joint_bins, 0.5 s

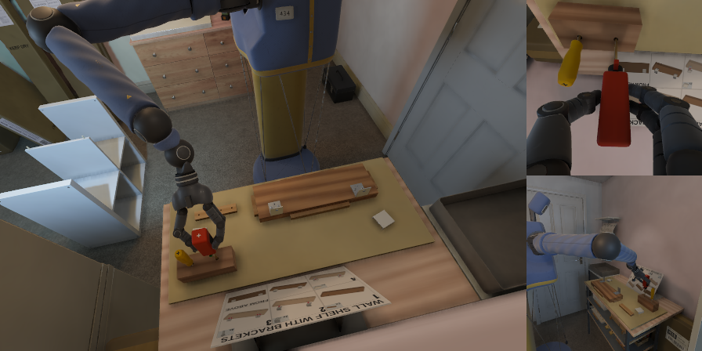R joints 106 72 -121 113 -35 -28 31, 841 -491 236, 71 0 -71, 2 100 2, 36, tips 0 -29 176, 15 29 177, -15 29 177. Torso joints 829. Camera 1126 -333 914, -57 7 -82, 22 97 -7

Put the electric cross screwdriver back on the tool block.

115 126 127 124 143 124 121 35 128 128 128 128 128 128 128 128 128 128
